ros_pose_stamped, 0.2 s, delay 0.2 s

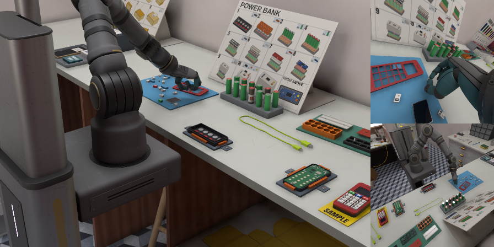R 469 229 36, 29 17 -94, 69 -72 8, 0, tips 15 30 91, 16 45 92, 5 37 58. Base. Camera -480 -923 640, 56 70 -44, 78 -63 0
pose: {position: {x: 0.4685, y: 0.2289, z: 0.0355}, orientation: {x: -0.911, y: -0.375, z: -0.169, w: 0.025}}
gripper: {position: 0.0000}
thumb: {thumb_x: 0.0149, thumb_y: 0.0301, thumb_z: 0.0908}
index: {index_x: 0.0161, index_y: 0.0453, index_z: 0.0919}
middle: {middle_x: 0.0052, middle_y: 0.0365, middle_z: 0.0577}
base: {forward: 0.0000, left: 0.0000, turn_left: 0.000}

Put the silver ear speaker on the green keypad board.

pose: {position: {x: 0.4856, y: 0.1032, z: 0.0354}, orientation: {x: -0.887, y: -0.442, z: -0.133, w: -0.005}}
thumb: {thumb_x: 0.0154, thumb_y: 0.0331, thumb_z: 0.0896}
index: {index_x: 0.0159, index_y: 0.0435, index_z: 0.0906}
middle: {middle_x: 0.0052, middle_y: 0.0365, middle_z: 0.0576}
base: {forward: 0.0000, left: -0.0001, turn_left: 0.000}
